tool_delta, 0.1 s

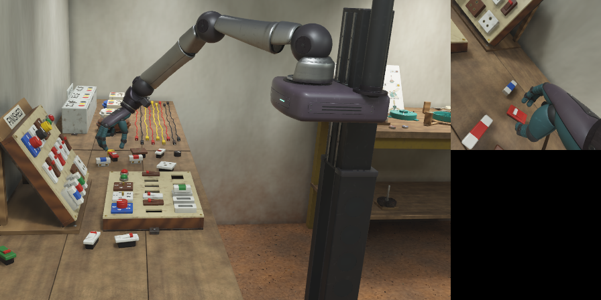R -364 507 1682, 0 100 1, -87 0 -50, 42, tips 15 18 124, 24 76 125, 6 76 125, -10 40 67, -21 39 60. Base. Camera 559, 2 28 96, 100 -6 0

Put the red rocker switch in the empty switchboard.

R502500518499501501490t500505500i500495500m500495500r500500500l500500500 B500500500
